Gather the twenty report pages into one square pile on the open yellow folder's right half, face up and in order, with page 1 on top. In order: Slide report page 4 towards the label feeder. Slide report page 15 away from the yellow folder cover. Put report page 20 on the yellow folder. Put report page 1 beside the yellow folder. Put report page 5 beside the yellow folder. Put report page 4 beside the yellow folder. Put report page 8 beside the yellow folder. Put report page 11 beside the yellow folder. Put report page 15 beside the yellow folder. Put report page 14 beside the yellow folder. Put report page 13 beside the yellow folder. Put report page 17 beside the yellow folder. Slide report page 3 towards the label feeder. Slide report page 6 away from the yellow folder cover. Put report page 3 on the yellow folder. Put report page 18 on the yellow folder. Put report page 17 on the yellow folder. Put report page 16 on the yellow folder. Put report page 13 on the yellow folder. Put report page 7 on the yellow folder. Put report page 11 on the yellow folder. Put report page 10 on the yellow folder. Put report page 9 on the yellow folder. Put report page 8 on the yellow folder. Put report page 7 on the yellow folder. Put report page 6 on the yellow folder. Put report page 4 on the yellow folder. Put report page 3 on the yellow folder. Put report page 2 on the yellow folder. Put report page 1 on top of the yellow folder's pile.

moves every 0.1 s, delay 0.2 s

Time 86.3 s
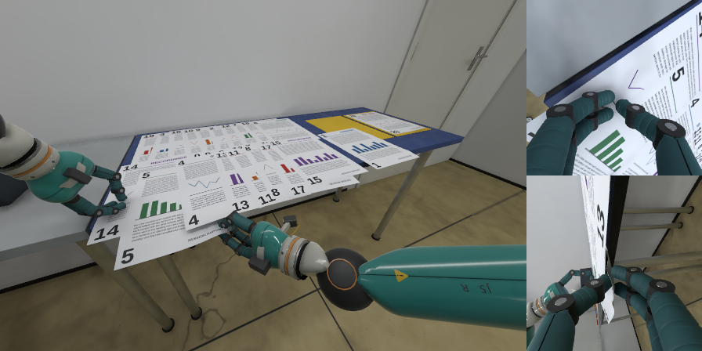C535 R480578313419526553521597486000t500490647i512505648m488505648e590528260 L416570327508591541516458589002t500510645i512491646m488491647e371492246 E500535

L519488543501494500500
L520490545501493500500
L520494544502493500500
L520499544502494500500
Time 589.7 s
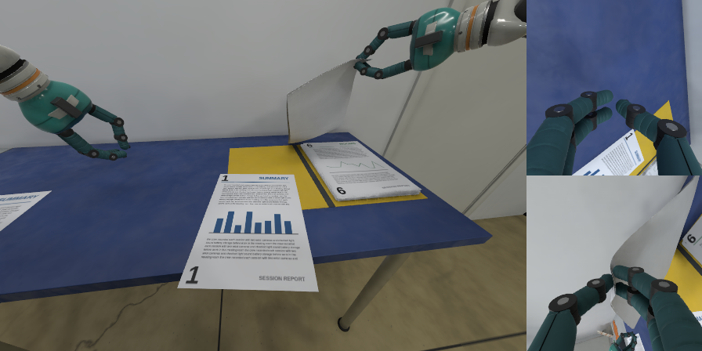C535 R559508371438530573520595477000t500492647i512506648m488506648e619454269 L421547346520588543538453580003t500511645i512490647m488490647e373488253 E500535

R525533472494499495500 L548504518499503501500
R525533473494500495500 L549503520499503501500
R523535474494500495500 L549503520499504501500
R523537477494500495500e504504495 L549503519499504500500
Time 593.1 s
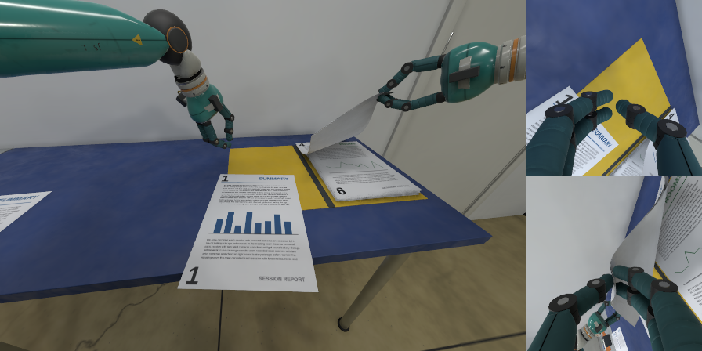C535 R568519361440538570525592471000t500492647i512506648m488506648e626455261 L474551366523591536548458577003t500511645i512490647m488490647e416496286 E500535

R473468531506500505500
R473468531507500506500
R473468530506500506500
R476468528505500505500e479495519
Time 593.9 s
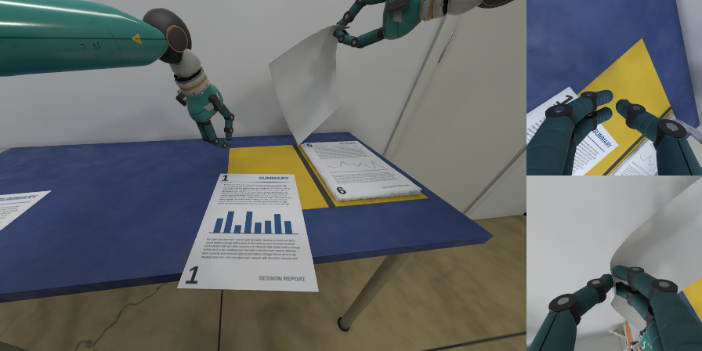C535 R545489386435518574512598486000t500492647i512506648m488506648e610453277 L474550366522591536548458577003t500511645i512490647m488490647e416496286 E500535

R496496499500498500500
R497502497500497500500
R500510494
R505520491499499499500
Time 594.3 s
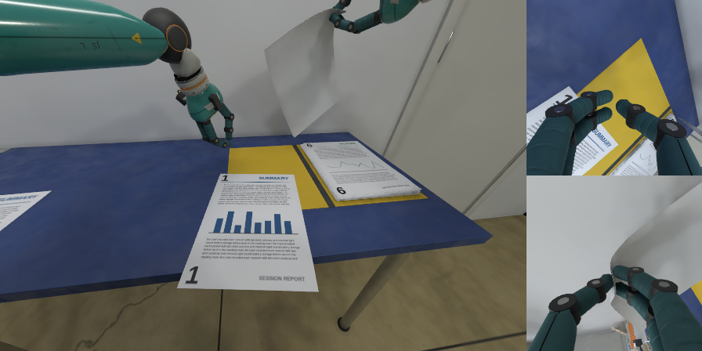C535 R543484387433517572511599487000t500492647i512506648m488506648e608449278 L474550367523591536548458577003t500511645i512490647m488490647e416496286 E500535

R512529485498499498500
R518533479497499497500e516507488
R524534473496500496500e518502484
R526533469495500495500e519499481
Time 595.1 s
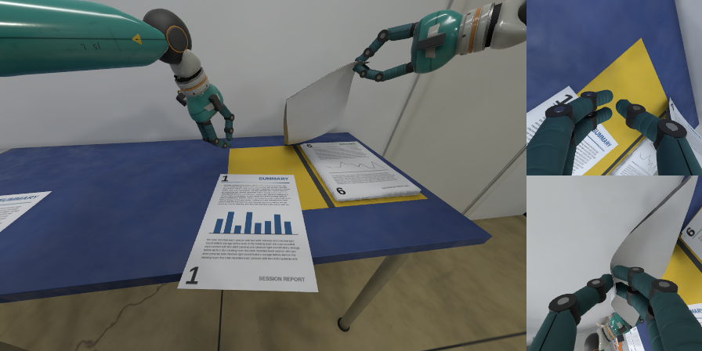C535 R558509368434531569521595477000t500492647i512506648m488506648e619454268 L474551366523591536548458577003t500511645i512490647m488490647e416496286 E500535

R527535471494500494500e510500487
R527536473494500494500
R526538476494500494500
R525540478494500494500
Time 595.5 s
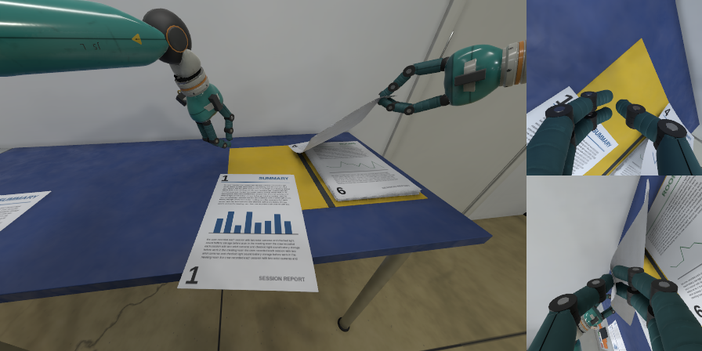C535 R570524355438542566529591469000t500492647i512506648m488506648e625453261 L474550366523591536548458577003t500511645i512490647m488490647e416496286 E500535

R524541480493500494500
R522542483493500494500
R519542486493500494500e495510509
R518541489493500493500
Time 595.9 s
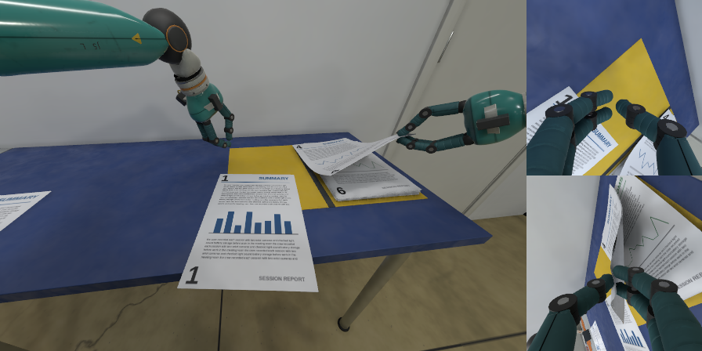C535 R581542346442554561537584461000t500492647i512506648m488506648e628457258 L474550367523591536548458577003t500511645i512490647m488490647e416496286 E500535

R515534493494500494500
R513531493494500495500
R508518496497500496500
hold
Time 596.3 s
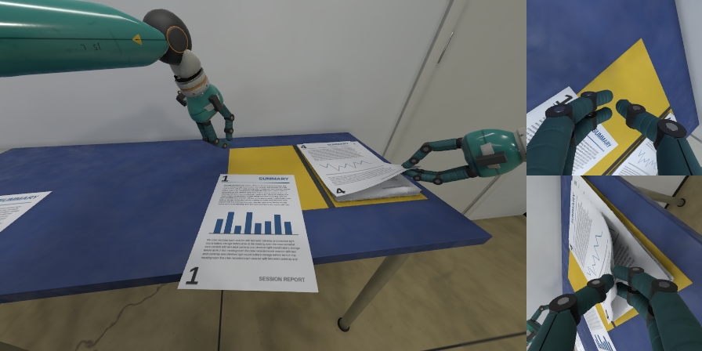C535 R589560341447565555544576453000t500492647i512506648m488506648e626462262 L474551366523591536548458577003t500511645i512490647m488490647e416496286 E500535

hold
hold
R501501498
R502503496t500507497
Rt500504498i500498499m500498498
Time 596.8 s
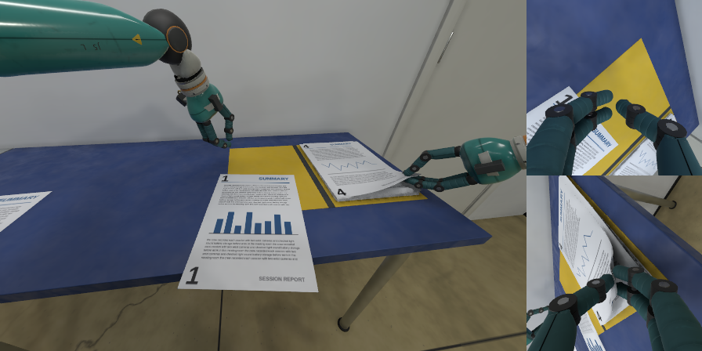C535 R590563340449567554546574452000t500492647i512506648m488506648e625464263 L474551366523591536548458577003t500511645i512490647m488490647e416496286 E500535

Rt500497498i500504499m500504498
Rt500493498i500508499m500508498
Rt500492499i500508499m500508499
Ri500506500
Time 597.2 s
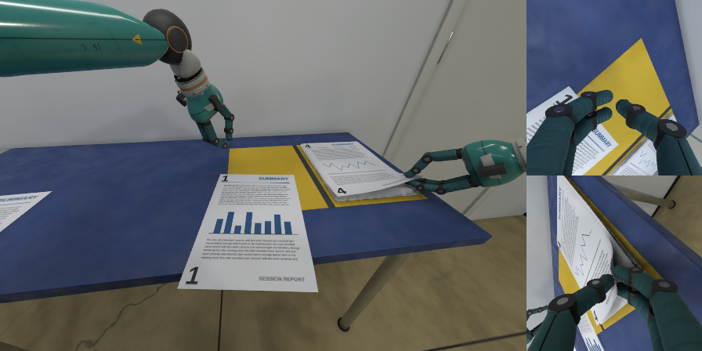C535 R591563339449567554546574452000t500492647i512507647m488507648e625464263 L474551366523591536548458577003t500511645i512490647m488490647e416496286 E500535

Rt500498500
Ri500501500
R502500498
R513498487
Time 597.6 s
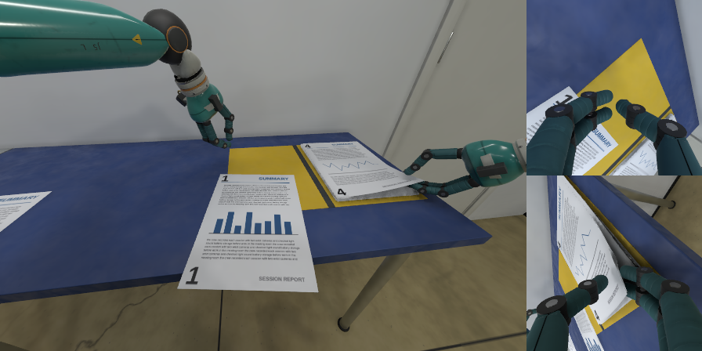C535 R591563339449567554546574452013t500484646i512515646m488514647e625464263 L474551366523591536548458577003t500511645i512490647m488490647e416496286 E500535

R524495475500500501500t500498500i500502500m500502500
R527489471503501503500
R525483473505502505500t500498500m500502500
R523476476507502506500i500501500
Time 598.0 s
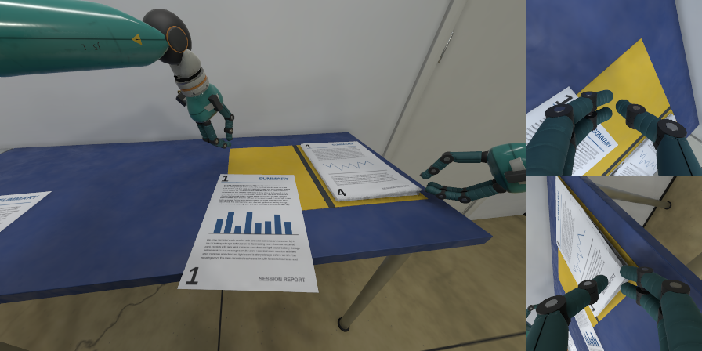C535 R598562332448566555545575452015t500484645i512515646m488515647e629463258 L474551366523591536548458577003t500511645i512490647m488490647e416496286 E500535

R520473479508502507500
R512483487505501505500
R503495496
hold
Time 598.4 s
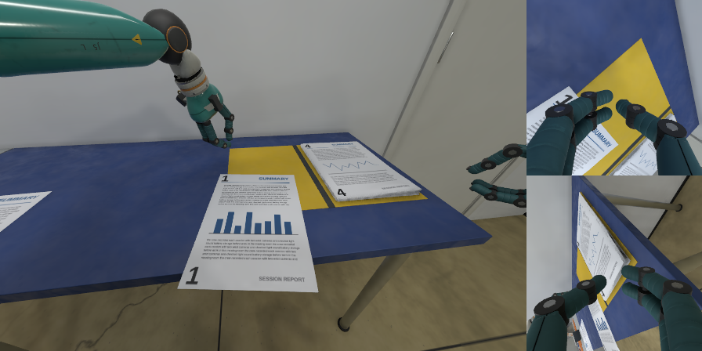C535 R607551322445555563537583459018t500482645i512517646m488517647e636459243 L474551367523591536548458577003t500511645i512490647m488490647e416496286 E500535

hold
R500500500
B499501500
B498503499
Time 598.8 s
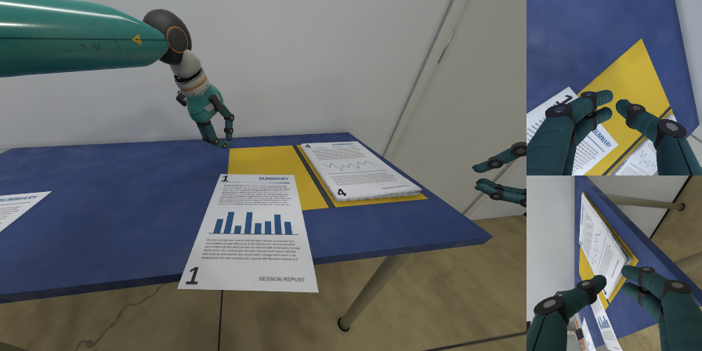C535 R607551322444554563536584459018t500482645i512517646m488517647e636458241 L474551366523591536548458577003t500511645i512490647m488490647e416496286 E500535

B497505499
B496507498
B495509498
B495511497
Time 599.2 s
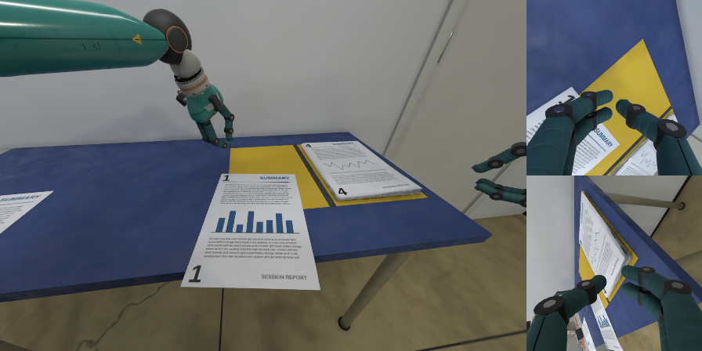C535 R607551322444554563536584459018t500482645i512517646m488517647e636458241 L474551366522591536548458577003t500511645i512490647m488490647e416496286 E500535

B494513497
R500500500 B492515496
B491517496
B490519496
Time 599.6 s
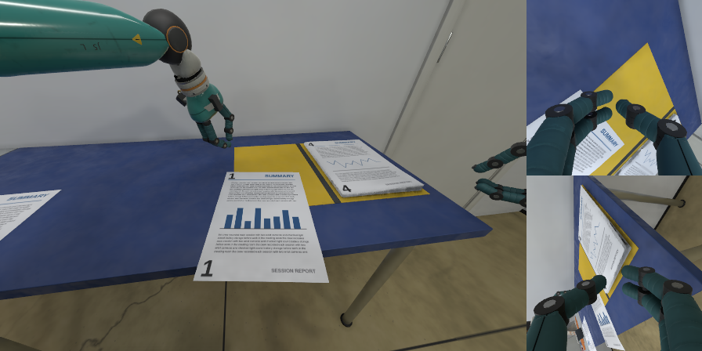C535 R607551322444554563536584459018t500482645i512517646m488517647e637458242 L474551366522591536548458577003t500511645i512490647m488490647e417496286 E500535

B490521495
B489522495
B488523494
B487525494
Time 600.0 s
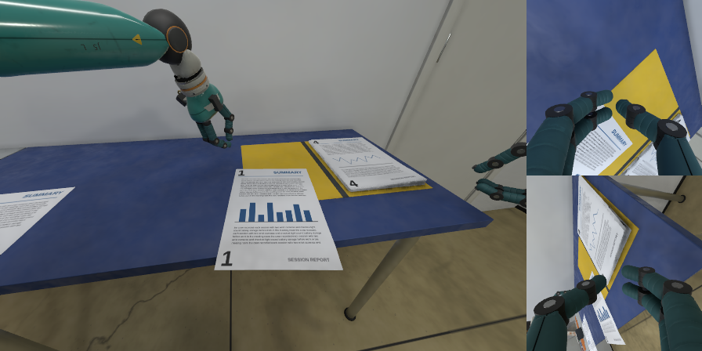C535 R607551322444554563536584459018t500482645i512517646m488517647e637458242 L474551366522591536548458577003t500511645i512490647m488490647e417496286 E500535

B486527494
B485529493
B485530493
B484531492
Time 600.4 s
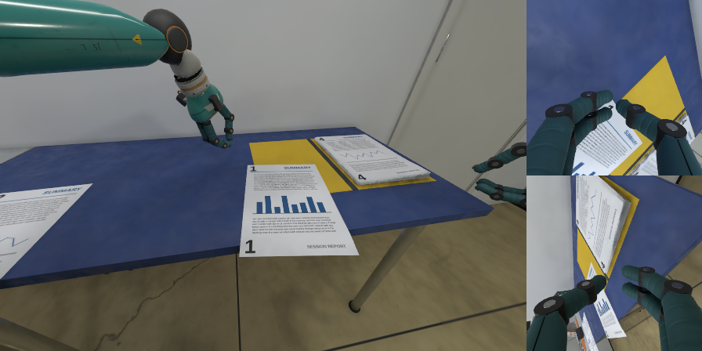C535 R607551322444554563536584459018t500482645i512517646m488517647e638458242 L474551366522591536548458577003t500511645i512490647m488490647e417496286 E500535

B483532492
B483533492
B483535492
B482536491
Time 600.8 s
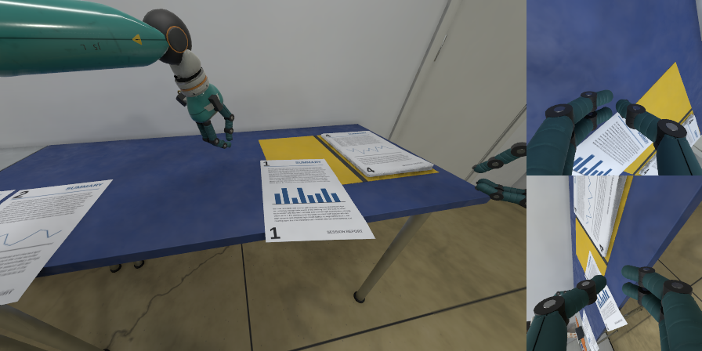C535 R607551322444554563536584459018t500482645i512517646m488517647e638458243 L474551366522591536548458577003t500511645i512490647m488490647e418496286 E500535

B481537491
B481537491
B480538491
B480539491
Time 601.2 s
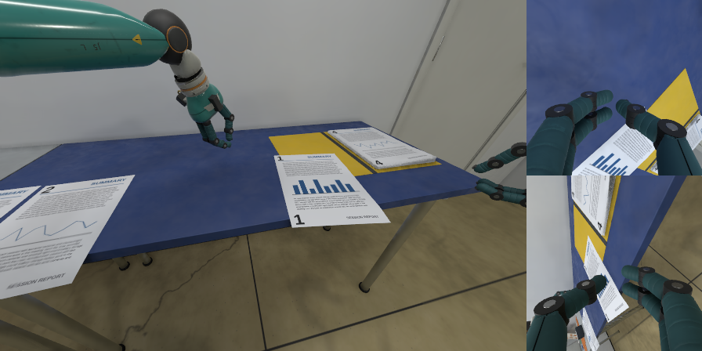C535 R607551322444554563536584459018t500482645i512517646m488517647e638458243 L474551366522591536548458577003t500511645i512490647m488490647e418496287 E500535

B480539491
B480539491
B480539490
B480540490
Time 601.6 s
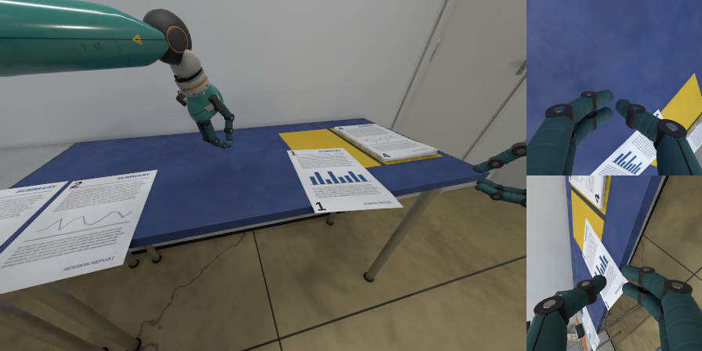C535 R607551322444554563536584459018t500482645i512517646m488517647e638458243 L474551366523591536548458577003t500511645i512490647m488490647e418496287 E500535

B480541490
B479540491
B479540491
B480540490
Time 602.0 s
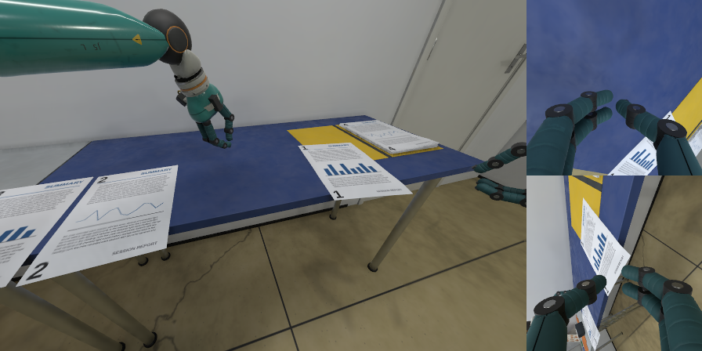C535 R607551322444554563536584459018t500482645i512517646m488517647e638458243 L474551366523591536548458577003t500511645i512490647m488490647e418496287 E500535

B480539490
B480539491
B481538491
B481537491
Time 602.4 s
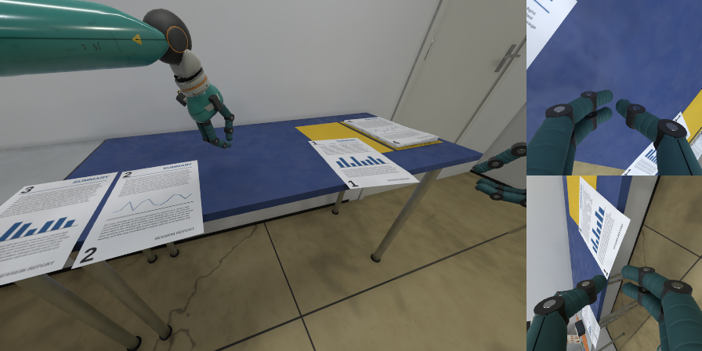C535 R607551322444554563536584459018t500482645i512517646m488517647e638458243 L474551366522591536548458577003t500511645i512490647m488490647e418496287 E500535

B481537491
B482536491
B482535492
B482534492
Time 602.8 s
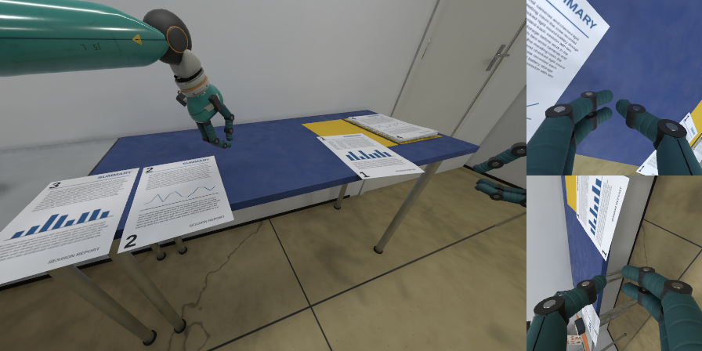C535 R607551322444554563536584459018t500482645i512517646m488517647e638458243 L474551366522591536548458577003t500511645i512490647m488490647e418496287 E500535

B483533492
B484531492
B485530493
B486529493
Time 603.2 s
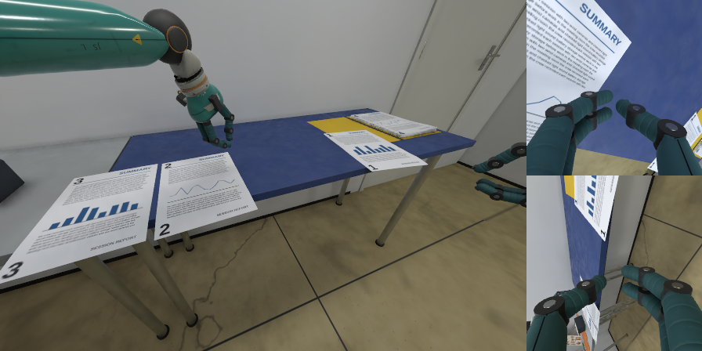C535 R607551322444554563536584459018t500482645i512517646m488517647e638458243 L474551367523591536548458577003t500511645i512490647m488490647e418496287 E500535

B486528493
B486526494
B487525494
B488523495
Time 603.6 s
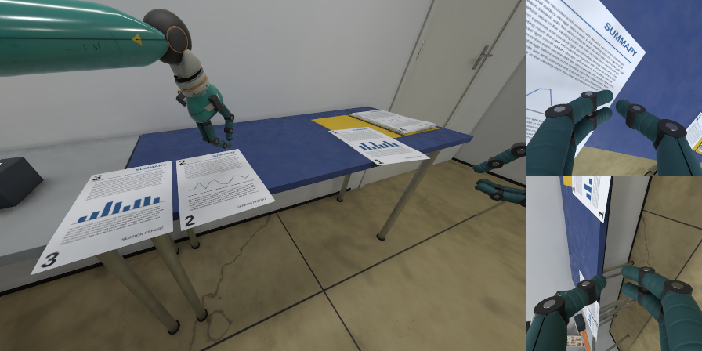C535 R607551322444554563536584459018t500482645i512517646m488517647e638458242 L474551366523591536548458577003t500511645i512490647m488490647e418496286 E500535

B489521495
B491519495
B491517496
B492515496
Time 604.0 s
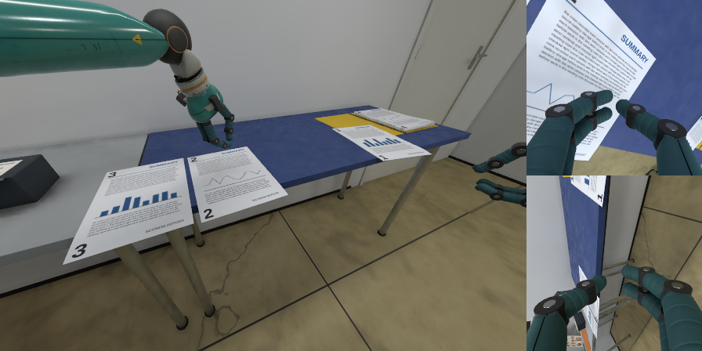C535 R607551322444554563536584459018t500482645i512517646m488517647e637458242 L474551367523591536548458577003t500511645i512490647m488490647e417496286 E500535

B493514497
B494512497
B495510498
B496507498
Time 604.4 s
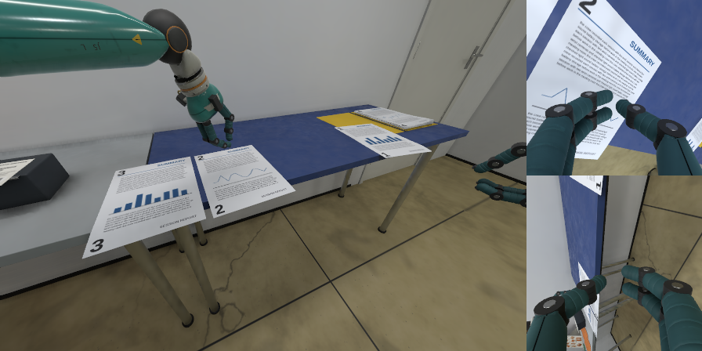C535 R607551322444554563536584459018t500482645i512517646m488517647e637458242 L474551367523591536548458577003t500511645i512490647m488490647e417496286 E500535

B497505499
B498504499
hold
hold
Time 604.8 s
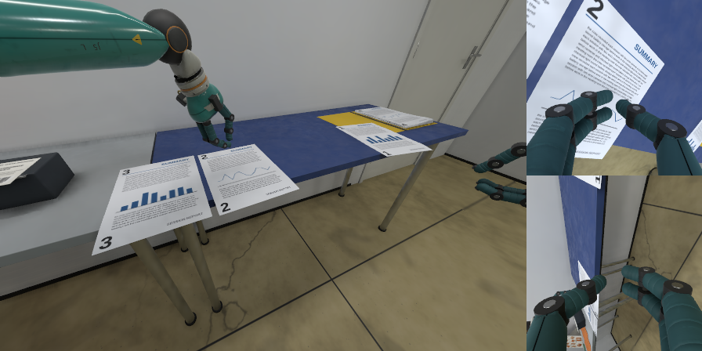C535 R607551322444554563536584459018t500482645i512517646m488517647e636458241 L474551367523591536548458577003t500511645i512490647m488490647e416496286 E500535

hold
hold
hold
hold
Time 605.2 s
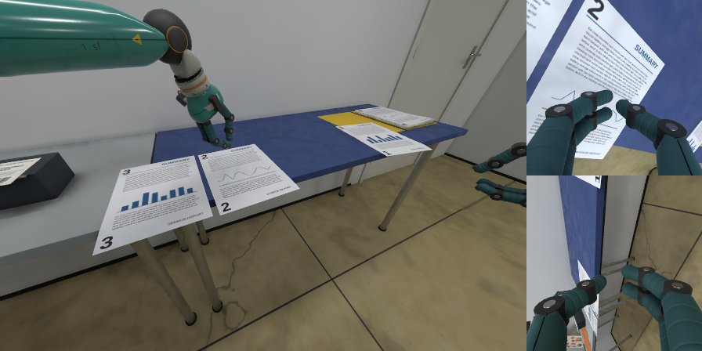C535 R607551322444554563536584459018t500482645i512517646m488517647e636458241 L474551366522591536548458577003t500511645i512490647m488490647e416496286 E500535

R478504496501498501500
R457509492502496503500
R449511490502496503500
R450509491502496503500e499512505
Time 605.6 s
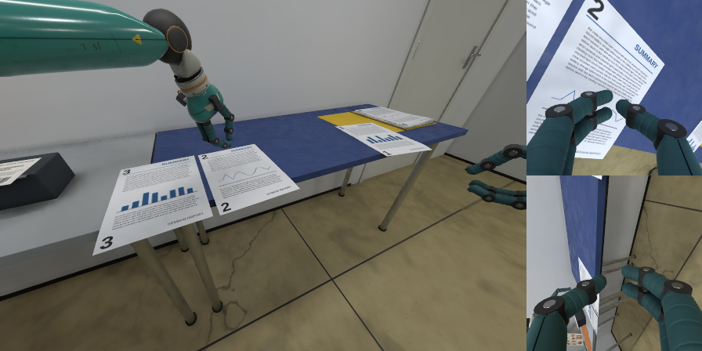C535 R601552321442553562536585461018t500482645i512517646m488517647e636459241 L474551367523591536548458577003t500511645i512490647m488490647e416496286 E500535

R453509491502496503500e498513508
R456509492502496502500e499519504
R461508493502497502500e503527493
R468505494502497502500e505530485
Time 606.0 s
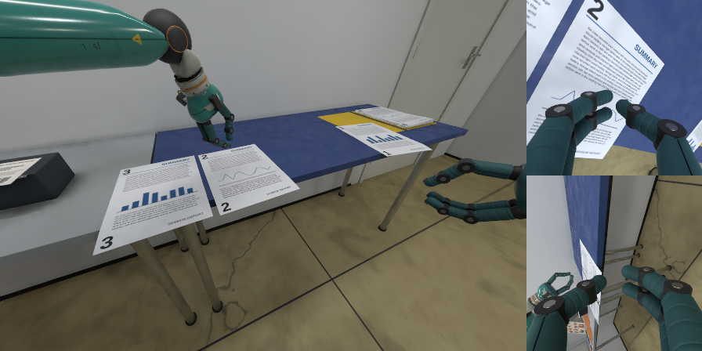C535 R579556317437548560534588466018t500482645i512517646m488517647e636464244 L474551366523591536548458577003t500511645i512490647m488490647e416496286 E500535

R473507493501497502500e504532484
R472504495502498502500e501532486
R464506494502497502500e498539485
R455508492502496503500e493549485
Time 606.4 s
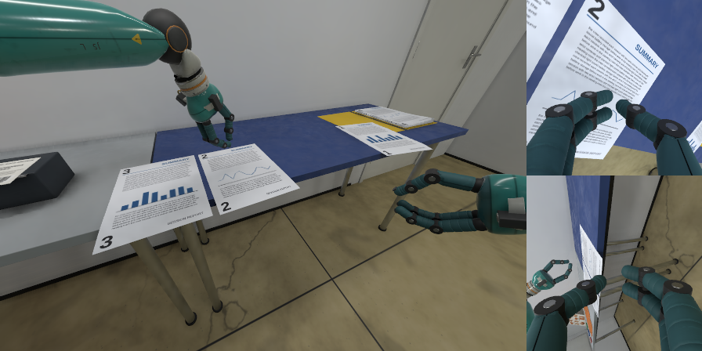C535 R565559314433545559533589469018t500482645i512517646m488517647e637477239 L474550367522591536548458577003t500511645i512490647m488490647e416496286 E500535

R451510491502497503500
R450509492503497503500
R449510491503496503500
R450510491503496503500
